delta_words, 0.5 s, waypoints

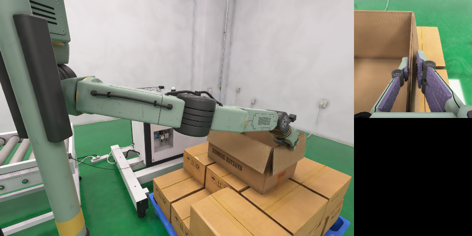R 513 339 670, 67 60 43, 54 1 -84, 13. Camera 500, 0 31 95, 100 -1 0

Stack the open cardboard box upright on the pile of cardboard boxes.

R left 1 down 1 tipaway 1 open 23
